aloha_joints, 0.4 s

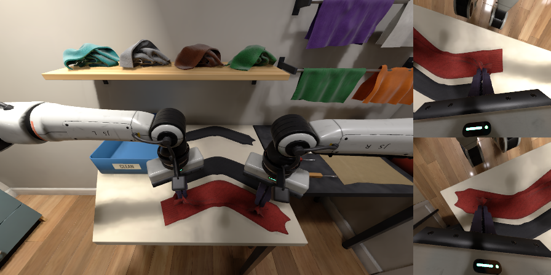R joints 101 44 -100 125 -89 85 -69, 369 -164 45, 6 -4 -100, 51 86 -1, 3. L joints 99 27 -98 113 -87 84 -70, 392 78 45, 5 3 -100, -42 91 0, 3. Torso joints 269. Base. Head 0 38. Camera 156 0 452, 79 0 -61, 0 -100 0
[1.735, 0.477, -1.717, 1.973, -1.520, 1.471, -1.228, 0.03, 1.763, 0.773, -1.750, 2.183, -1.546, 1.485, -1.206, 0.03, 0.269, 0.000, 0.000, 0.000, -0.002, 0.659]

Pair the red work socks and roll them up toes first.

[1.696, 0.485, -1.745, 2.022, -1.570, 1.438, -1.182, 0.03, 1.716, 0.787, -1.777, 2.219, -1.599, 1.453, -1.179, 0.03, 0.269, 0.000, 0.000, 0.000, -0.003, 0.659]
